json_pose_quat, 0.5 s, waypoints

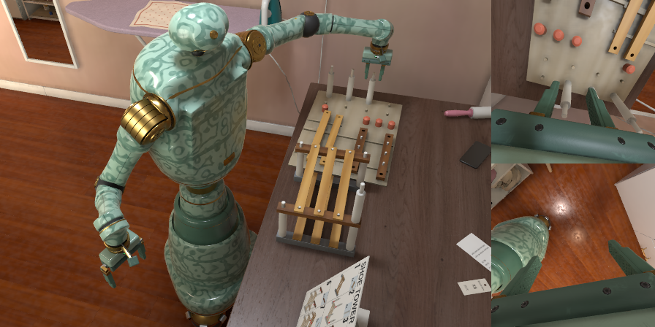R 139 -479 120, 0 0 -100, 0 -100 0, 110. L 329 727 198, 0 0 -100, -94 -35 0, 45. Base. Camera 918 -879 1305, -45 56 -70, 80 60 -3
{"right": {"position": [0.139, -0.479, 0.120], "rotation": [0.000, -1.000, 0.000, 0.001], "gripper": 0.110}, "left": {"position": [0.329, 0.727, 0.198], "rotation": [0.002, 0.822, -0.570, -0.002], "gripper": 0.045}, "base": [0.000, 0.000, 0.000]}

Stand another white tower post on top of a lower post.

{"right": {"position": [0.139, -0.479, 0.121]}, "left": {"position": [0.329, 0.728, 0.197]}, "base": [-0.021, 0.063, -0.001]}
